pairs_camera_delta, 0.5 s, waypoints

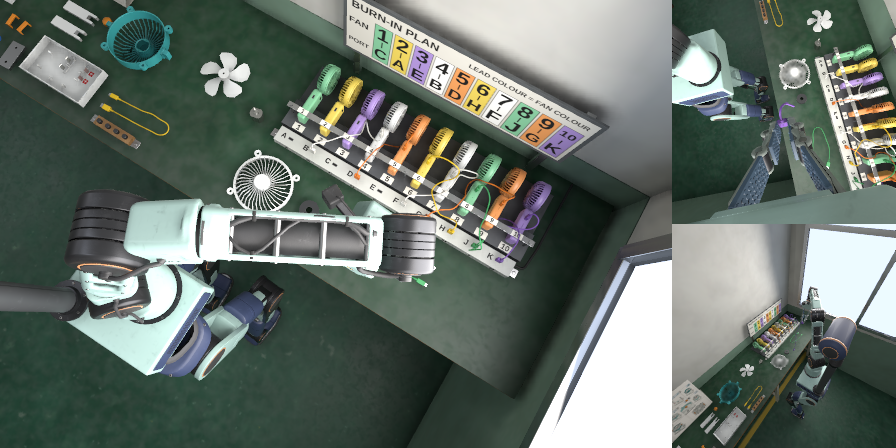R -8 18 808, -33 -2 94, 51 -85 16, 15. Base. Camera 1232, -1 -20 -98

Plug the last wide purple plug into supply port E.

position x=+0 y=+0 z=+0 grip=-14 | base forward=+0 left=+0 turn_left=+0.0
